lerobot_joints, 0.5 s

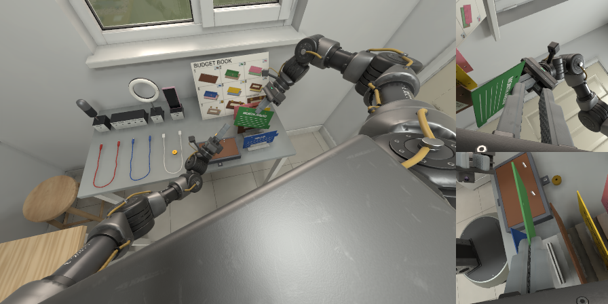R joints 67 62 -72 81 -72 27 -137, 513 -391 207, 4 64 -77, 92 -33 -23, 1. L joints 38 -7 -97 49 45 32 -64, 500 -224 198, 32 -86 41, -63 13 76, 18. Torso joints 769. Base. Camera 110 -31 728, 45 -23 -86, -46 -89 0
{"right_j1.pos": 66.9, "right_j2.pos": 62.0, "right_j3.pos": -71.8, "right_j4.pos": 80.7, "right_j5.pos": -71.7, "right_j6.pos": 27.2, "right_j7.pos": -137.0, "right_grip.pos": 1, "left_j1.pos": 38.1, "left_j2.pos": -7.2, "left_j3.pos": -96.8, "left_j4.pos": 49.4, "left_j5.pos": 45.1, "left_j6.pos": 32.1, "left_j7.pos": -63.7, "left_grip.pos": 16, "t1.pos": 768.5, "forward.pos": 0.0, "left.pos": 0.0, "turn_left.pos": 0.0}

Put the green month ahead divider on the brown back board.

{"right_j1.pos": 65.8, "right_j2.pos": 56.4, "right_j3.pos": -82.8, "right_j4.pos": 60.5, "right_j5.pos": -67.9, "right_j6.pos": 68.0, "right_j7.pos": -129.2, "right_grip.pos": 0, "left_j1.pos": 38.0, "left_j2.pos": -7.4, "left_j3.pos": -96.7, "left_j4.pos": 48.9, "left_j5.pos": 45.1, "left_j6.pos": 32.5, "left_j7.pos": -63.6, "left_grip.pos": 16, "t1.pos": 769.9, "forward.pos": 0.0, "left.pos": 0.0, "turn_left.pos": 0.0}
